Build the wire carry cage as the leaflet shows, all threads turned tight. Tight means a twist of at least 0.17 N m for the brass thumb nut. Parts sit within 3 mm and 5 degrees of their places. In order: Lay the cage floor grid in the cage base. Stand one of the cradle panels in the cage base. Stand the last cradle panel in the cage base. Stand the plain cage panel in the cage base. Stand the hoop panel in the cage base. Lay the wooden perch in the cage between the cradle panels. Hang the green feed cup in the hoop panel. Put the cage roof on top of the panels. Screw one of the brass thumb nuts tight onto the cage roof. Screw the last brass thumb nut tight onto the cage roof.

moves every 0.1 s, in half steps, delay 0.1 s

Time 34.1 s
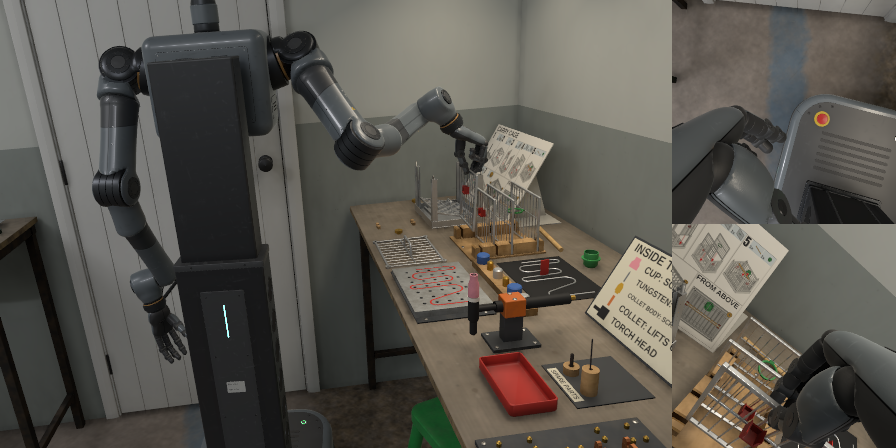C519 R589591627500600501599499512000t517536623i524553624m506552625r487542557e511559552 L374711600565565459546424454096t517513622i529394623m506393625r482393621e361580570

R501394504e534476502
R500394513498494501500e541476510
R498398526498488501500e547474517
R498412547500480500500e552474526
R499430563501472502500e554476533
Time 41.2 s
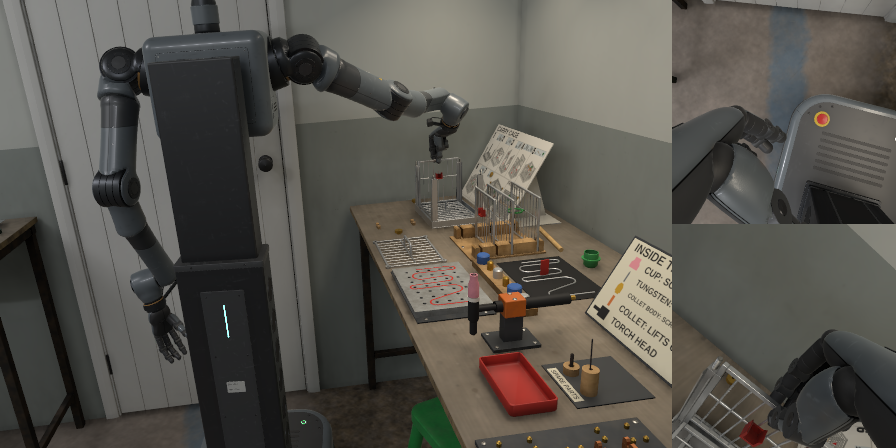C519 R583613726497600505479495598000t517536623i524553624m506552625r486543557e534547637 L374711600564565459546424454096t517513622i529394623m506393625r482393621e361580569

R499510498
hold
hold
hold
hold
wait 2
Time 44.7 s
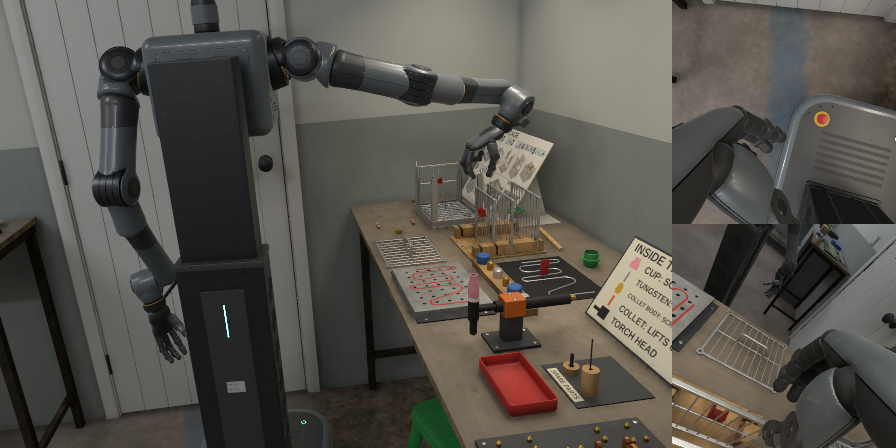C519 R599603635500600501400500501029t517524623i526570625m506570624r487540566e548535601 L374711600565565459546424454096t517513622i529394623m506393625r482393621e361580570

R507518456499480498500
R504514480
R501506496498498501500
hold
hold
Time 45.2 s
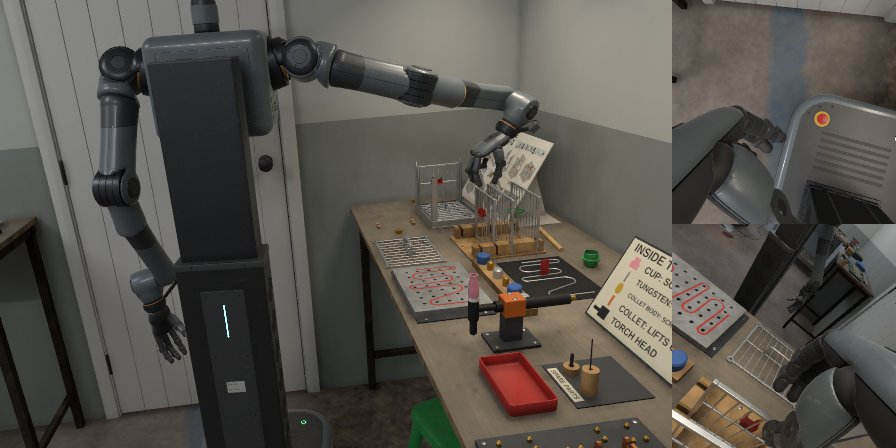C519 R601606627500600501401500488029t517524623i526570625m506570624r487540566e548536599 L374711600565565459546424454096t517513622i529394623m506393625r482393621e361580570

hold
hold
R499520503t500504500i499494499m500495500
R497540505
R497544505499500498500t500504500i499494500m500495500
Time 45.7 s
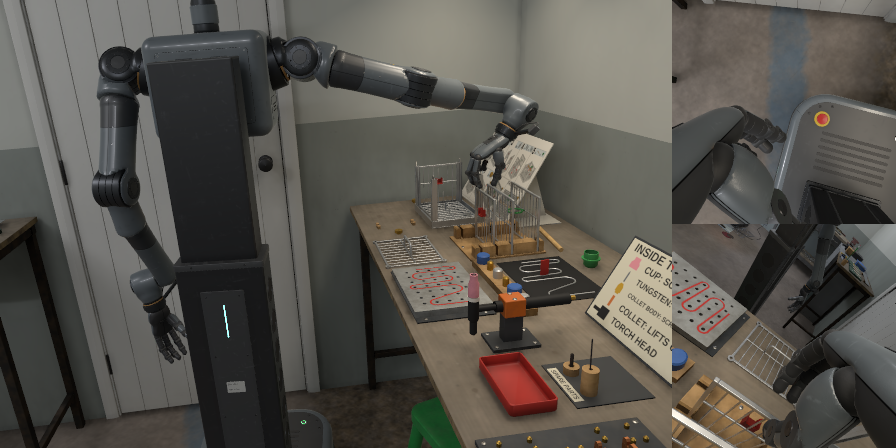C519 R600610627500600501401500489023t517527623i525565624m506566625r487540566e547538602 L374711600565565459546424454096t517513622i529394623m506393625r482393621e361580570

R501536502t500503500i500496500m500495500
R499520498t500503500i500496500m500495500
Rt500503500i500495500m500495500
Rt500503500i500496500m500495500
Rt500503500i500495500m500495500
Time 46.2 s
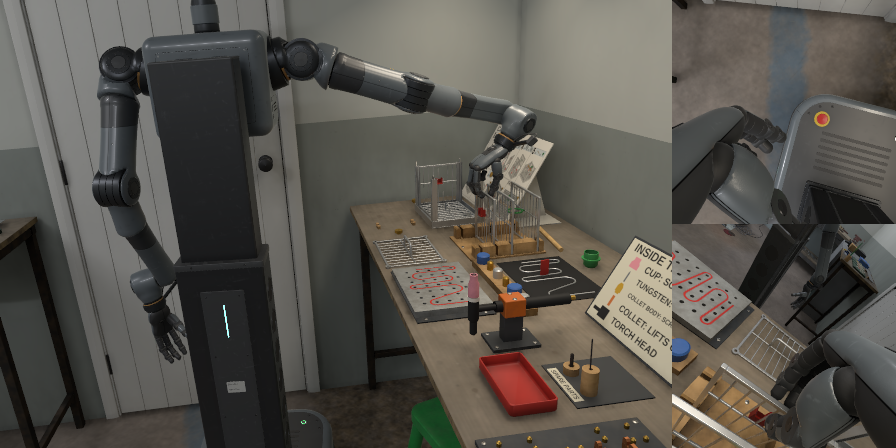C519 R600615627501600500401501489011t517531623i525559625m506559625r487540566e547540604 L374711600565565459546424454096t517513622i529394623m506393625r482393621e361580570

Rt500504500i500495500m500495500
Rt500504500i500495500m500495500
Rt500504500i500495500m500496500
Rt500504499i500497499m500497499
R500500500t502516494i499493496m500493495r500500498
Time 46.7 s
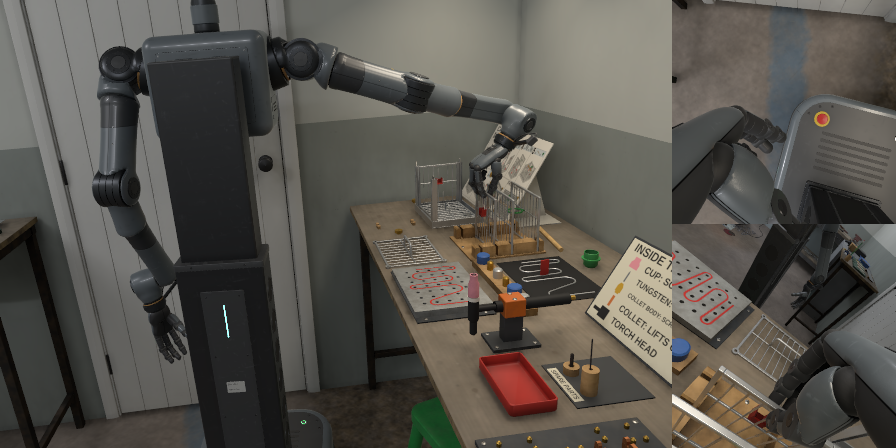C519 R600615627501600500401501489003t517534624i524553625m506553625r487540566e547540604 L374711600565565459546424454096t517513622i529394623m506393625r482393621e361580570

Rt503527489i499488494m500488493r500500497
Rt504529487i499486494m500487492r500500497
Ri499485493m500486492r500500497
R500496500r500500497
R500482500i499485493r500500497
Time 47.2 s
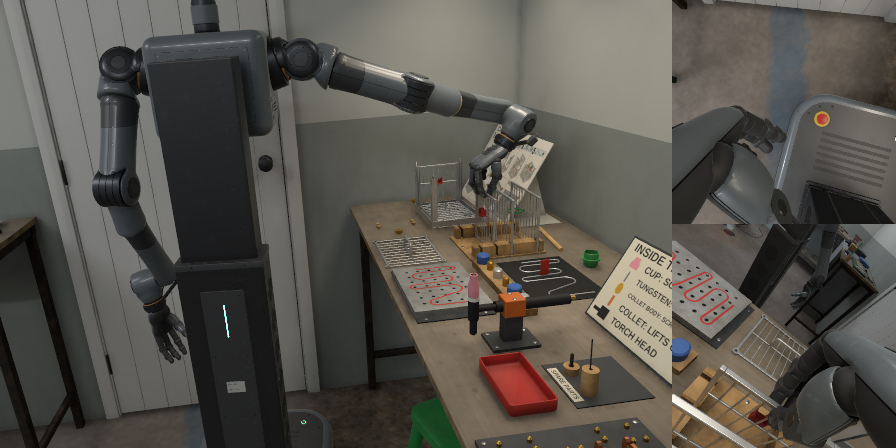C519 R600615627501600500401501489000t517536623i524553624m506553624r487541562e547540605 L374711600565565459546424454096t517513622i529394623m506393625r482393621e361580570

R503462501r500500497
R501438502500502500500
R497418505500506500500r500501497e514450456
R493408519500518500500e512436459
R489408531502530499500e512432465
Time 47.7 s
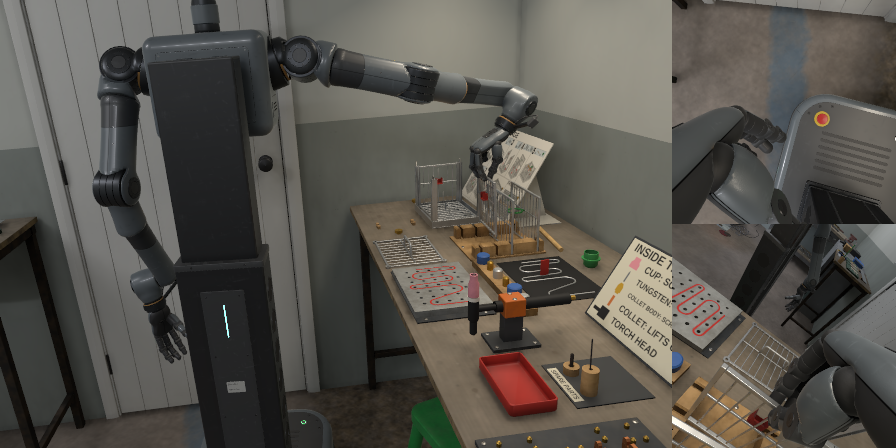C519 R600598630502600500400502495000t517536623i524553624m506553624r487541557e549530595 L374711600564565459546424454096t517513622i529394623m506393625r482393621e361580570

R488414537502536499500r500501499e508436470
R489422539500536500500e504444480
R489426539502536499500
R489426539502536499500
R488426537502536499500
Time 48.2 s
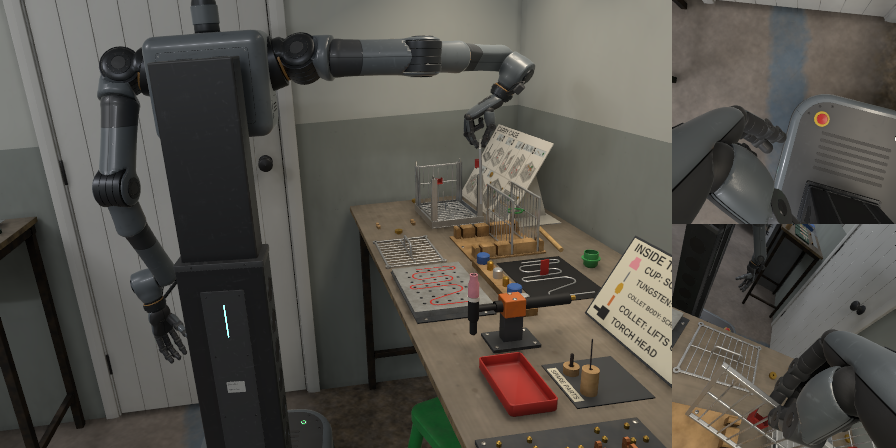C519 R597579639503600500403502524000t517537623i524553624m506553624r486542557e550518589 L374711600564565459546424454096t517513622i529394623m506393625r482393621e361580569

R488426537502536499500
R488428537502536499500
R489428539502536499500
R489428539502536499500
R489428539502534499500
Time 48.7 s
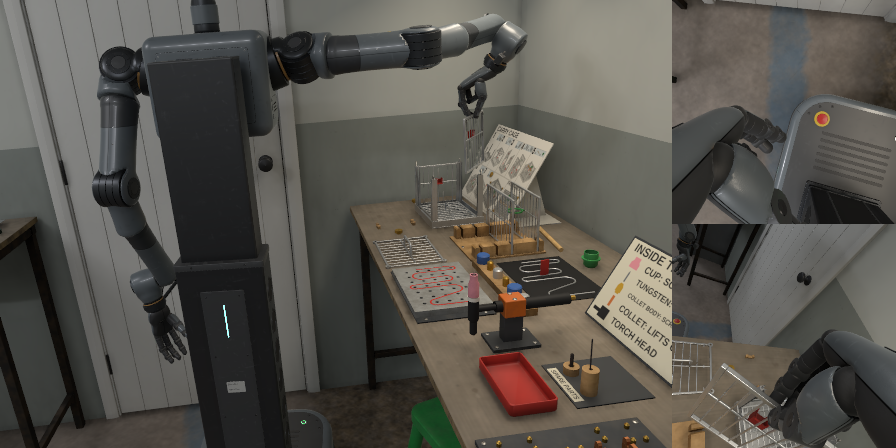C519 R594559650503600501417503555000t517536623i524553624m506553624r486542557e549512583 L374711600564565459546424454096t517513622i529394623m506393625r482393621e361580569

R487428540502534499500e500506492
R487428540502536499500e500508494
R489428539502536499500e496504495
R489428539502536499500e500496500
R487428538502536499500
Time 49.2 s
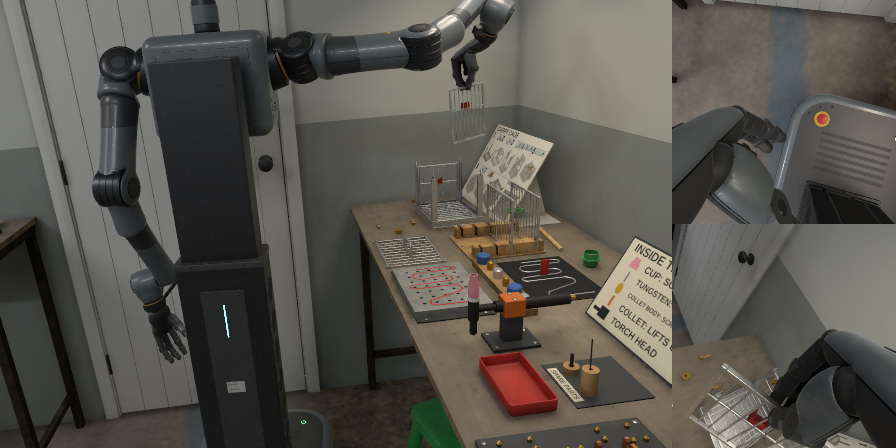C519 R591538662504600501442502581000t517536623i524553624m506553624r486542557e549512580 L374711600564565459546424454096t517513622i529394623m506393625r482393621e361580570

R487428540502534499500e500498508
R487430540502534499500e502500514
R487428540502536499500
R489432539502536499500
R490442535502532499500
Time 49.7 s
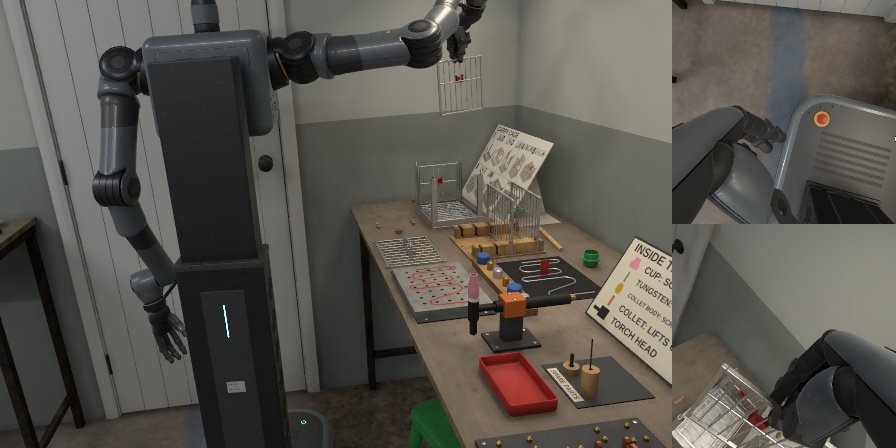C519 R588519673505600501472500596000t517537623i524553624m506553624r486542557e549509584 L374711600564565459546424454096t517513622i529394623m506393625r482393621e361580570

R490462528502524499500
R493482519502518499500
R497496509
hold
hold
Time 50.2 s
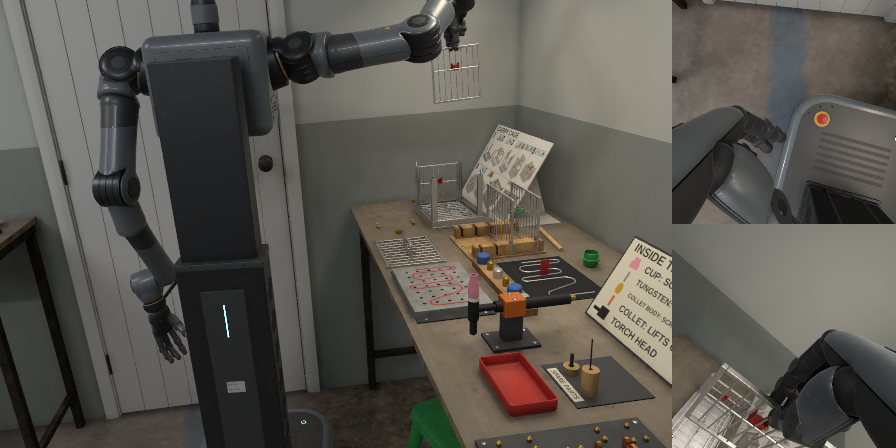C519 R586515677505600501485500599000t517536623i524553624m506553624r486542557e549507585 L374711600565565459546424454096t517513622i529394623m506393625r482393621e361580570

hold
hold
hold
hold
hold
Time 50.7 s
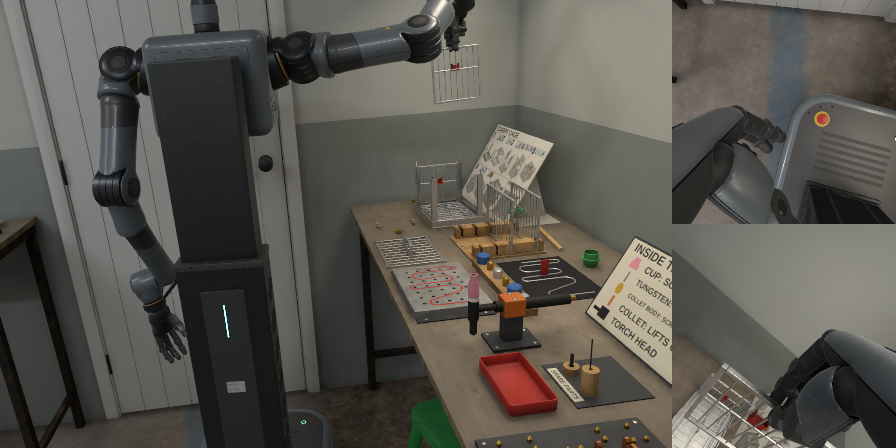C519 R586515677505600501485499599000t517536623i524553624m506553624r486542557e549507585 L374711600564565459546424454096t517513622i529394623m506393625r482393621e361580570

R497498499499502498500
hold
R498498501500500500500
hold
R498500501 L500502500
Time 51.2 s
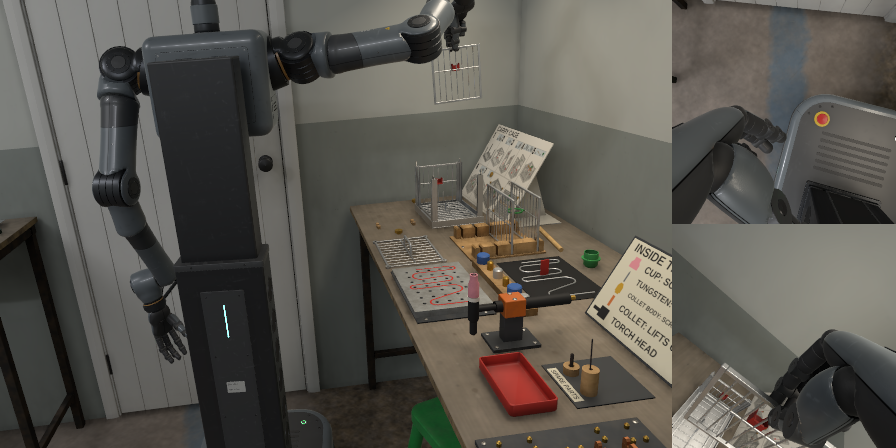C519 R586515677506600501486500599000t517536623i524553624m506553624r486542557e549507585 L374711600564565459546424454096t517513622i529394623m506393625r482393621e361580570

R497506499e499506498 L500510500e500510500
R499518498e500518500 L500520500e499522498
R500528500e501530502 L500530500e499532498
R500536500e500538500 L498538501e501538502
R498546501e499544498 L498548501e500544508
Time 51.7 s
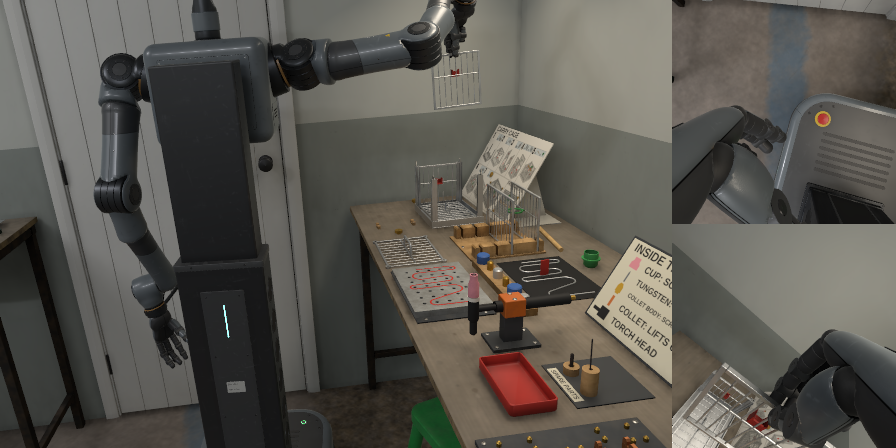C519 R586521677506600501486500599000t517536623i524553624m506553624r486542557e549513585 L374717600564565459546424454096t517513622i529394623m506393625r482393621e361587570

R498548501e499546496 L500550500e501546510
R497542499e499542498 L500544500e499542504
R497536499e500538500 L500540500e500540500
R499536498e500540500 L500540500e500540500
R500538500e500540500 L500542500e501540502
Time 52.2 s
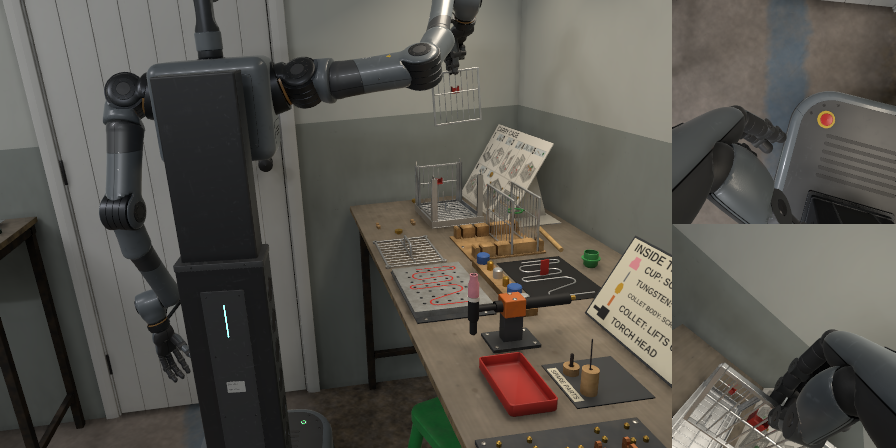C519 R586534677506600501486500599000t517536623i524553624m506553624r486542557e549525584 L374729600565565459546424454096t517513622i529394623m506393625r482393621e361598572

R500538500e500540500 L498540501e500540500
R498538501e500540500 L500540500e499540498
R497536499e500540500 L499538498e501540496
R497538499e500540500 L499540498e501540497
R499540498e500540500 L500542500e501542502
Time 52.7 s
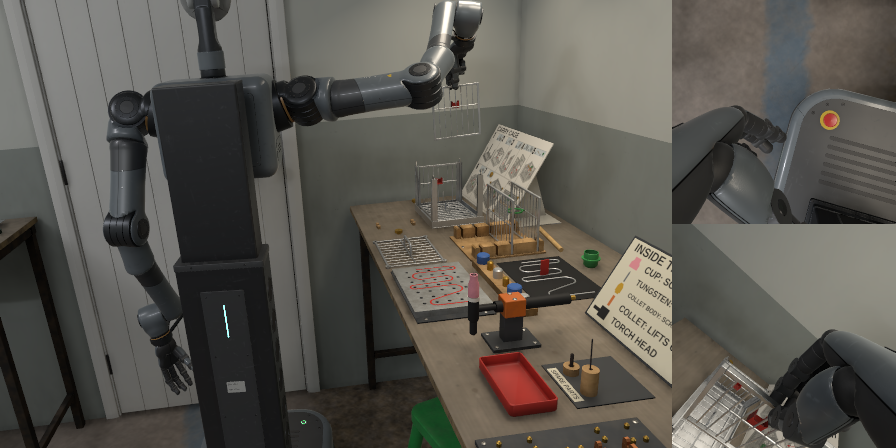C519 R586545677506600501486500599000t517537623i524553624m506553624r486542557e549536584 L374741600564565459546424454096t517513622i529394623m506393625r482393621e361610571

R500538500e501540502 L501540502e499540498
R500538500e501542502 L500542500e500542500
R498538501e500542500 L499542498e500542500
R497540499e500540500 L498542501e500542500
R497538499e500540500 L498540501e499542498
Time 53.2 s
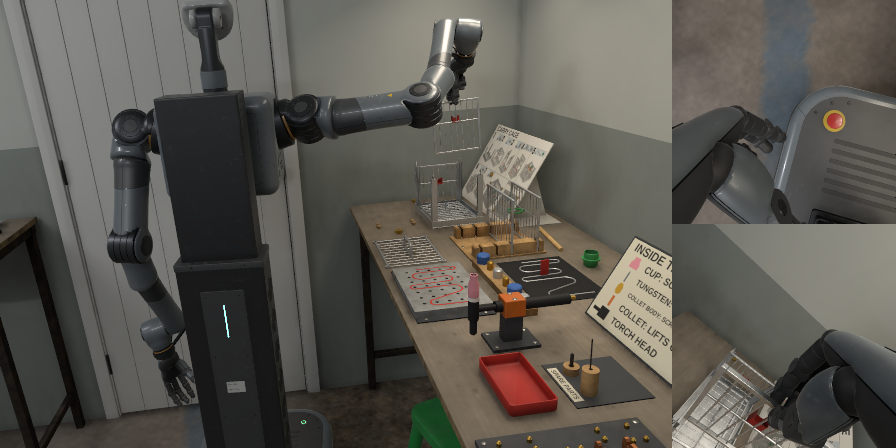C519 R586556677506600501486500599000t517537623i524553624m506553624r486542557e549548584 L374752600564565459546424454096t517513622i529394623m506393625r482393621e361621572

R500538500e501542502 L500540500e499540498
R500538500e501540502 L500540500e499540498
R500536500e501538502 L500538500e501540496
R498528501e501536504 L500530500e500536487
R497518499e501528504 L500520500e500526487
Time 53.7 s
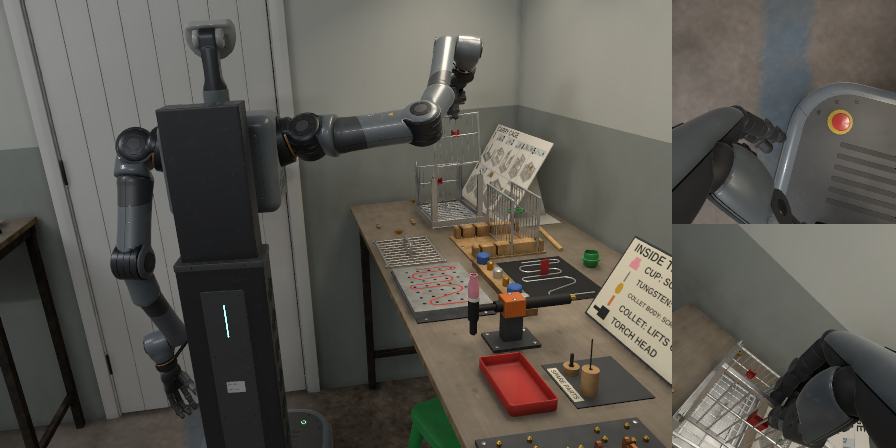C519 R586566677505600501486500599000t517537623i524553624m506553624r486542557e549556584 L374762600565565459546424454096t517513622i529394623m506393625r482393621e361630571

L498510501e501512496
Le500504500
hold
L500502500
R500500500
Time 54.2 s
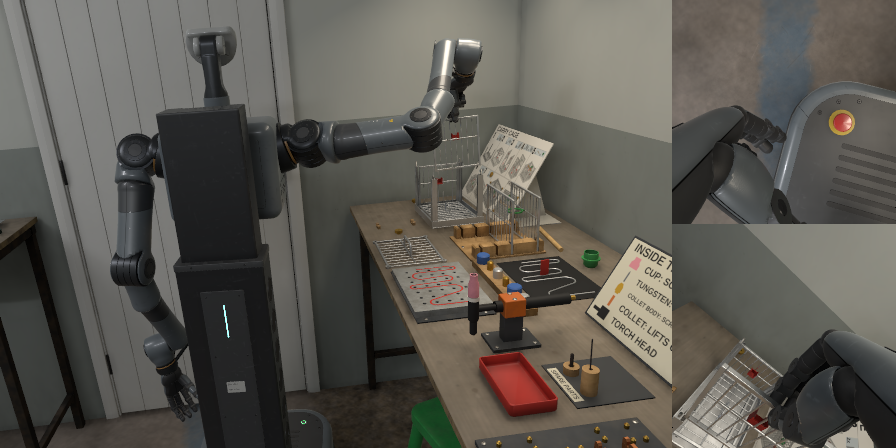C519 R586567677506600501486500599000t517537623i524553624m506553624r486542557e549560585 L374763600565565459546424454096t517513622i529394623m506393625r482393621e361633569

hold
R499504503500498500500t505528487i499484493m500487493r500501500
R498510507500496500500
R499514509500494500500
R498514507
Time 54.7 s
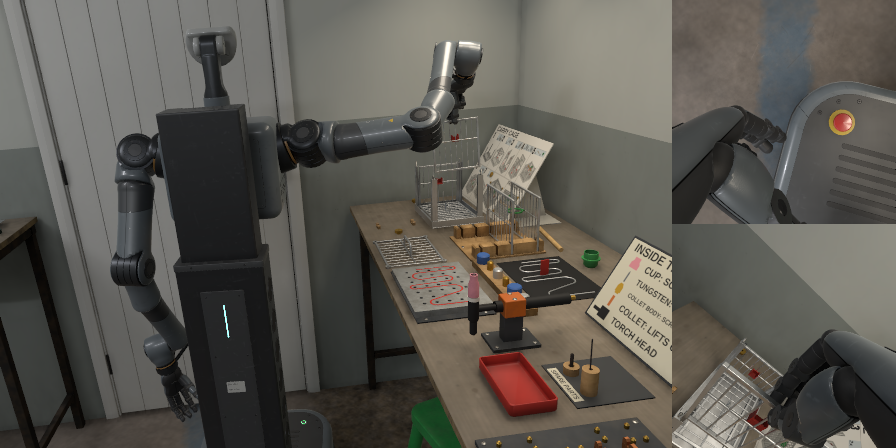C519 R586570678505600501483500599000t517537623i524554625m506553624r486543556e549560585 L374763600564565459546424454096t517513622i529394623m506393625r482393621e361633569

R497514505500498500500
R498516501
R499510498
hold
R498500501
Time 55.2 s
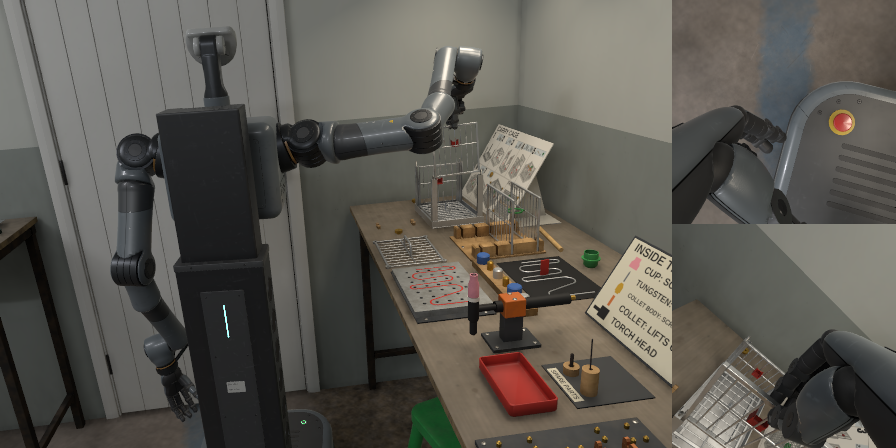C519 R586573679505600501482500598000t517537623i524554625m506553624r486543556e549561585 L374763600564565459546424454096t517513622i529394623m506393625r482393621e361633569

hold
hold
R498496501500496500500
R496494501500492500500
hold
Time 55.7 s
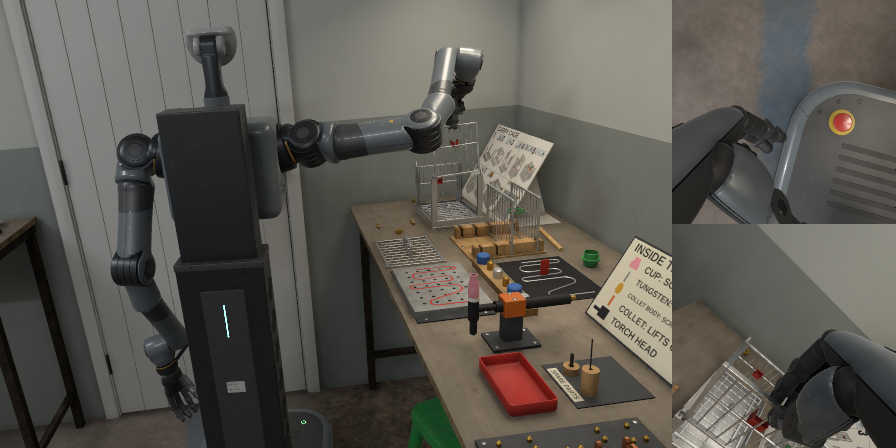C519 R586573679505600502479500598000t517537623i524554625m506553624r486543556e549561586 L374763600564565459546424454096t517513622i529394623m506393625r482393621e361633569

hold
hold
R504500499
R508504500
R506506500
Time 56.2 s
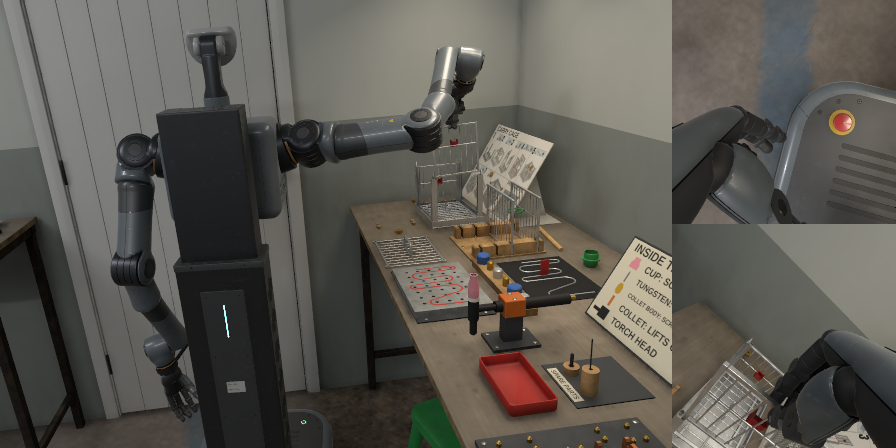C519 R586573679505600501479500598000t517537623i524554625m506553624r486543556e549561586 L374764600565565459546424454096t517513622i529394623m506393625r482393621e361633569

R500506500
R493504498
R489502497
R491498499
hold
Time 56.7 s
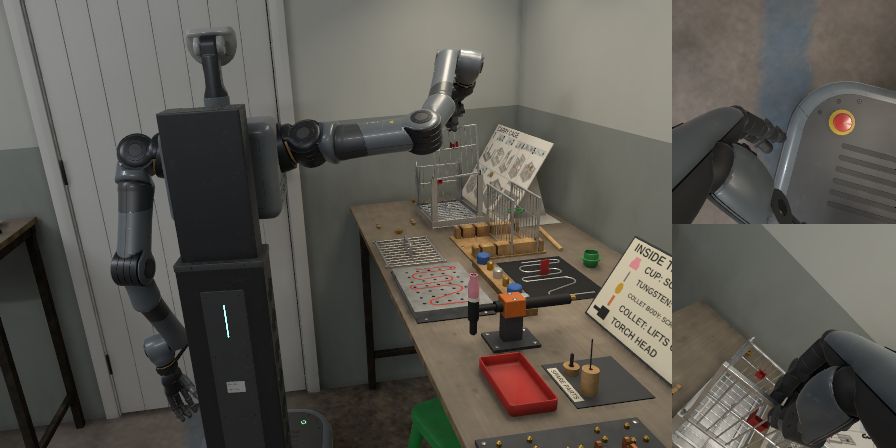C519 R586575679505600502479500598000t517537623i524554625m506553624r486543556e549562585 L374764600564565459546424454096t517513622i529394623m506393625r482393621e361633569

hold
R500502500
R499504498
R499506498
R500506500
R503506501
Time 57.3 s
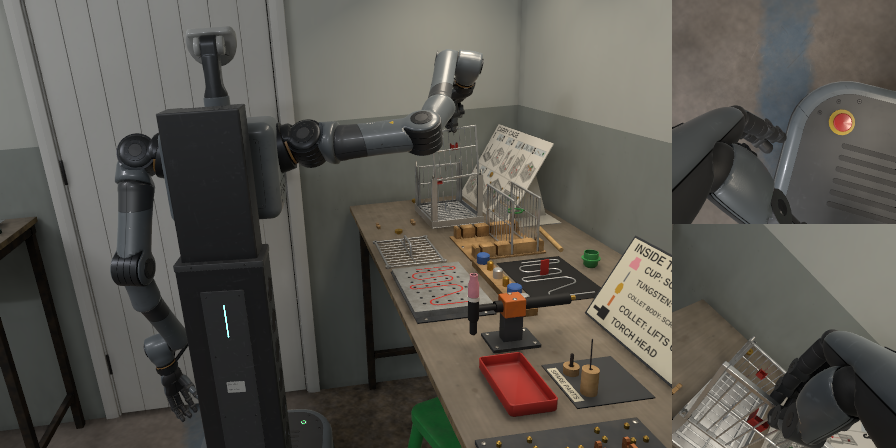C519 R586576679505600502479500598000t517537623i524554625m506553624r486543556e549562584 L374764600564565459546424454096t517513622i529394623m506393625r482393621e361633570

R504506501501500502500t503527488i499483492
hold
R502500499
hold
hold
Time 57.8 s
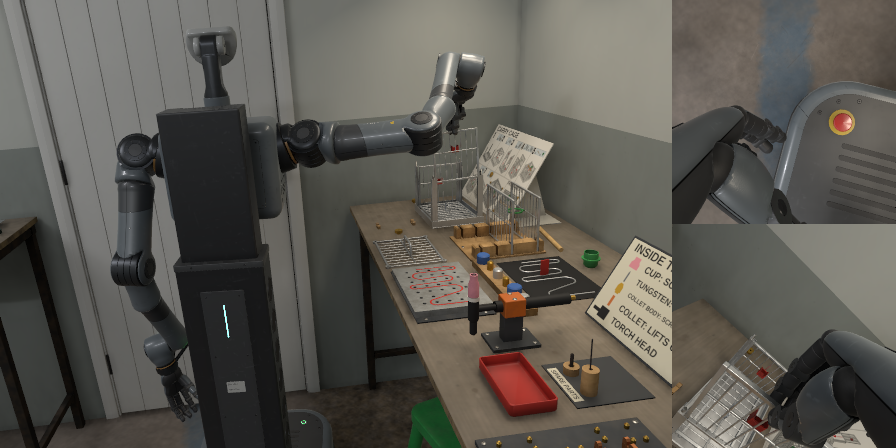C519 R587578679504600502479499598000t517537623i524553625m506553624r486543556e549563585 L374764600564565459546424454096t517513622i529394623m506393625r482393621e361633570

R503514497503500501500e500498494
R506534494504500505500
R509554489506500506500
R510568491506500506500
R506580494
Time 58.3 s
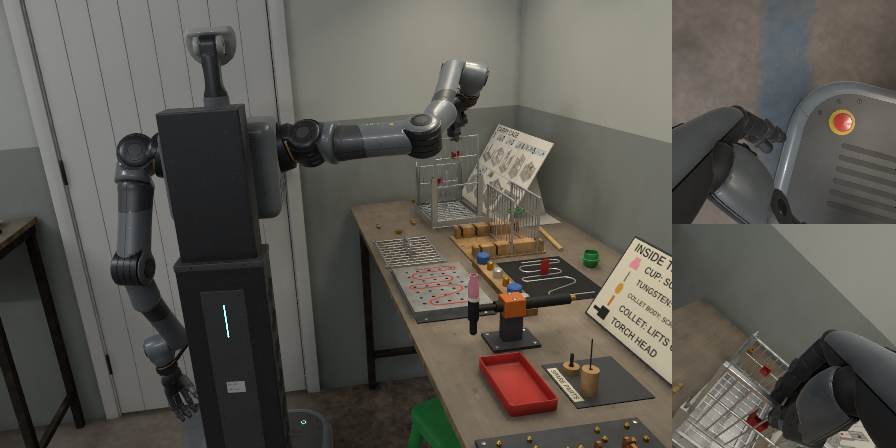C519 R588586678501600505479495598000t517537623i524553625m506553624r486543556e549567581 L374764600565565459546424454096t517513622i529394623m506393625r482393621e361633570

R500586500e494522481
R498590501e495516485
R497588499e493520485
R500568500502500499500e495520491
R500542500e499510496
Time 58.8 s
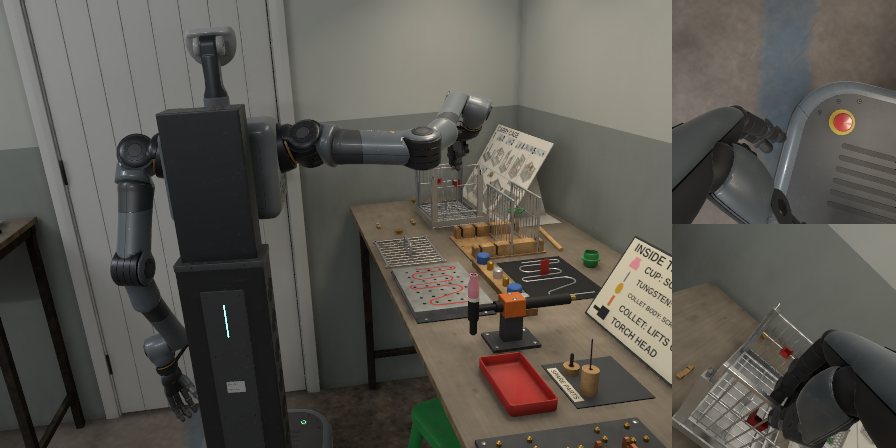C519 R589610677500600506479494598000t517537623i524553625m506552624r486543556e548572578 L374763600564565459546424454096t517513622i529394623m506393625r482393621e361633570

R500522500
R500510500
hold
hold
R500500500
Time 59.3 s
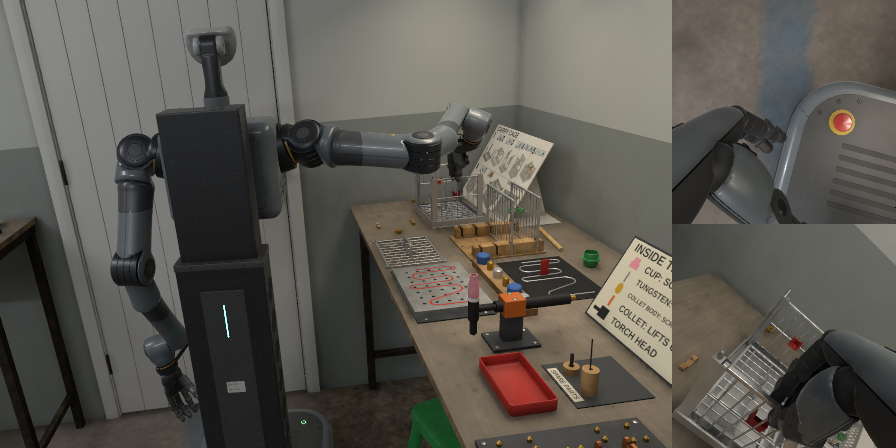C519 R589615677500600506479494598000t517537623i524553625m506552624r486543556e548573577 L374764600565565459546424454096t517513622i529394623m506393625r482393621e361633570

hold
Rt503521491i499487494m500491495
Rt501507498i500495499m500497499
R498498501t500499500i500501500m500501500
R498496501t500499500i500501500m500501500
R500492500t500499499i500502499m500502499
R500468500t500499500i500502500m500502500
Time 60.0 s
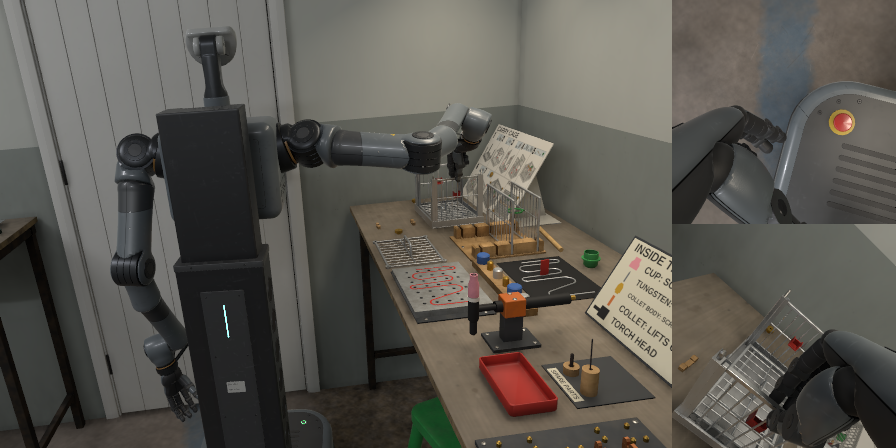C519 R589614677500600506479494598004t517534623i524555625m506554625r486543556e548573577 L374764600564565459546424454096t517513622i529394623m506393625r482393621e361633570

R500442500t500495500i501507500m500507500r500499502
R500436500t500489500i501512500m500513500r500499505
R500446500t500490501i501512500m500513500r500499505
R500468500t500495500r500499505
Rr500499505
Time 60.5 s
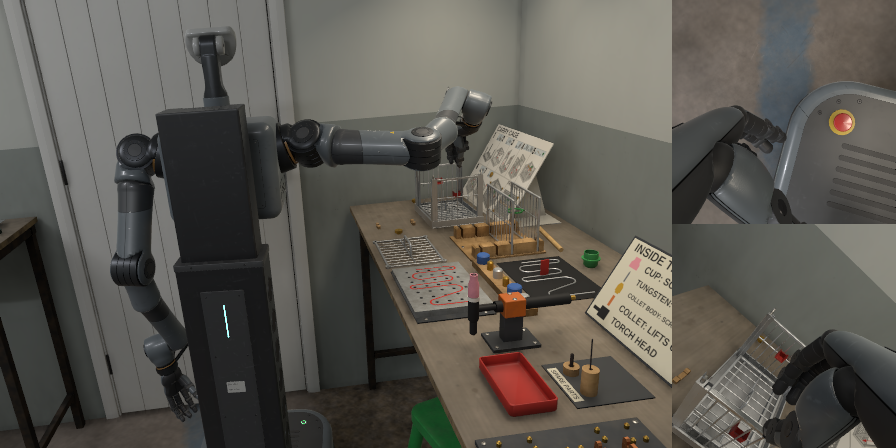C519 R589601677500600506479494598028t517524623i526569625m506569624r487542562e548571579 L374764600565565459546424454096t517513622i529394623m506393625r482393621e361633570

Rr500499504
Rr500499503
Rt500499501
hold
B504500500
B515500500
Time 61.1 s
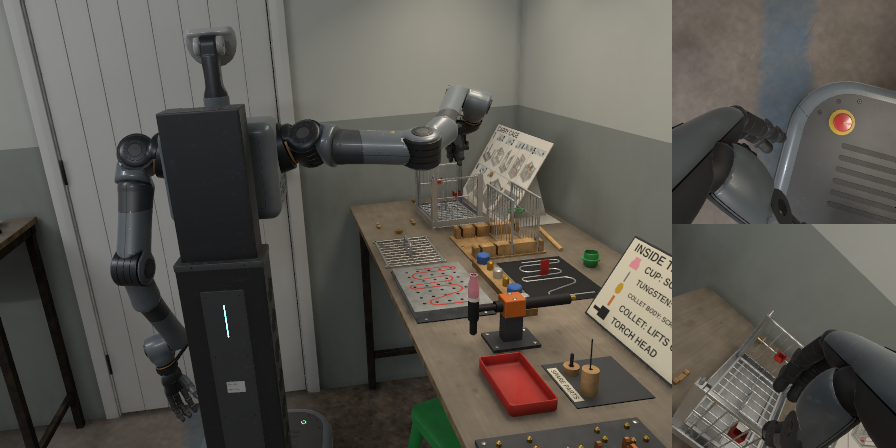C519 R589601677500600506479494598030t517523624i526570625m506570625r487540567e548571579 L374764600565565459546424454096t517513622i529394623m506393625r482393621e361633570

B526500500
B527500501
R500502508498500501500 B516500502
hold
R500494485
